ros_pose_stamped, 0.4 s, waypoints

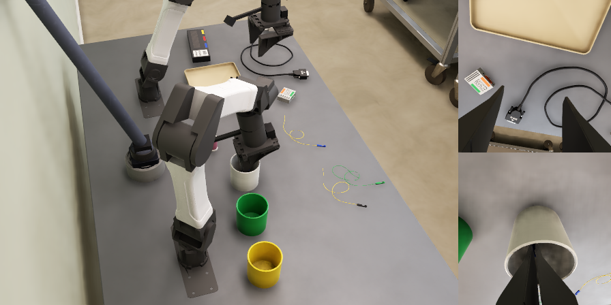R 235 -120 58, 20 0 -98, 0 100 0, 4. L 398 293 124, 3 -2 -100, -1 100 -2, 75. Camera -31 -917 977, 19 67 -72, 96 -27 0
right_pose: {position: {x: 0.2349, y: -0.1202, z: 0.0580}, orientation: {x: 0.002, y: 0.995, z: -0.002, w: 0.102}}
right_gripper: {position: 0.0040}
left_pose: {position: {x: 0.3978, y: 0.2933, z: 0.1241}, orientation: {x: -0.006, y: 1.000, z: -0.011, w: 0.015}}
left_gripper: {position: 0.0750}

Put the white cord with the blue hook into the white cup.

right_pose: {position: {x: 0.2319, y: -0.1191, z: 0.0448}, orientation: {x: 0.000, y: 0.995, z: -0.001, w: 0.102}}
right_gripper: {position: 0.0000}
left_pose: {position: {x: 0.3977, y: 0.2931, z: 0.1241}, orientation: {x: -0.006, y: 1.000, z: -0.011, w: 0.014}}
